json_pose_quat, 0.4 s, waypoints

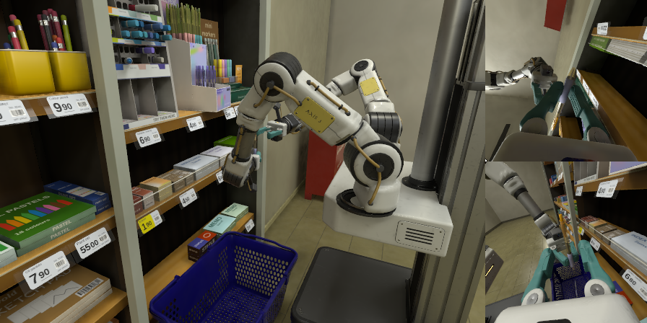R 427 -88 705, 24 97 -6, 97 -23 6, 37. L 438 -27 640, 16 -99 -1, 99 16 -1, 9. Camera 36 856 942, 43 -85 -32, -89 -45 0
{"right": {"position": [0.427, -0.088, 0.705], "rotation": [0.407, -0.557, -0.466, -0.554], "gripper": 0.037}, "left": {"position": [0.438, -0.027, 0.640], "rotation": [0.535, 0.458, 0.541, -0.459], "gripper": 0.009}}

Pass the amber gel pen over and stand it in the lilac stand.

{"right": {"position": [0.428, -0.086, 0.712], "rotation": [0.434, -0.556, -0.436, -0.559]}, "left": {"position": [0.438, -0.028, 0.642], "rotation": [0.537, 0.464, 0.531, -0.463], "gripper": 0.000}}
